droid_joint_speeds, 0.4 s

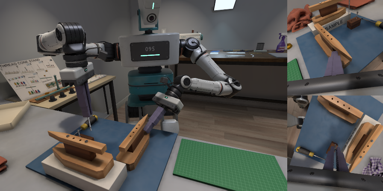R joints 107 44 -96 89 -78 96 -39, 498 -246 170, 0 -1 -100, 99 -10 0, 8. L joints 41 34 -61 123 -144 56 22, 455 -39 56, 48 -65 -59, -81 -59 -1, 0. Torso joints 299. Camera 982 -40 422, -92 -1 -38, 1 100 -6

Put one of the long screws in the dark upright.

[-0.08, -0.37, 0.14, -0.24, -0.03, 0.05, -1.28, 1.00, 0.00, 0.00, 0.00, 0.00, 0.00, 0.00, 0.00, 1.00, 0.000]
